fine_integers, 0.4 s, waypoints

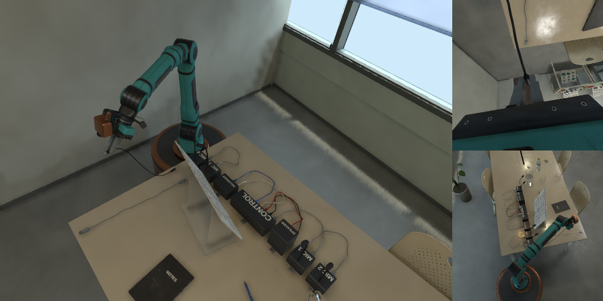R 718 -291 1113, 43 -46 -78, 73 69 0, 11. Base. Camera 1540 55 1929, -70 10 -71, 7 100 7
71770,-29144,111269,9884,22940,-3480,1053,0,0,0

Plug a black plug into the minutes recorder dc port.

68795,-23371,120341,9025,22785,-3439,0,86,-29,9
